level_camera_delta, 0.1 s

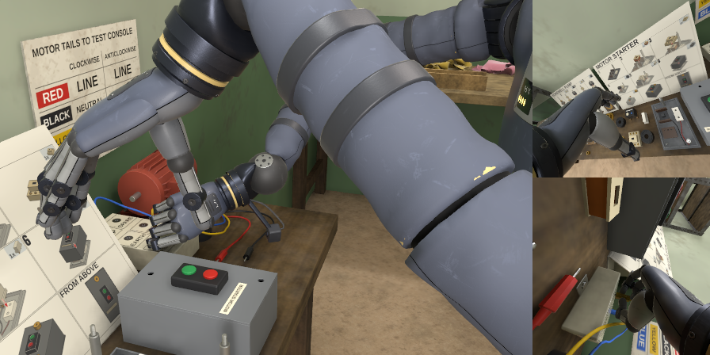R -191 438 771, -86 45 26, -31 -5 -95, 0, tips 14 37 105, 19 58 108, 7 45 62, -10 43 56, -22 42 50. L -112 207 402, 0 100 0, 100 0 -3, 96, tips 15 12 123, 21 -106 124, 4 -106 125, -13 -107 122, -28 -104 102. Base. Camera 1275, 0 39 92, 100 -1 0

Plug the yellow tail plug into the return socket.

R500508500500500499500t505516491i503483489m500500500r500500500l501500500 L498501500500500500500 B500500500
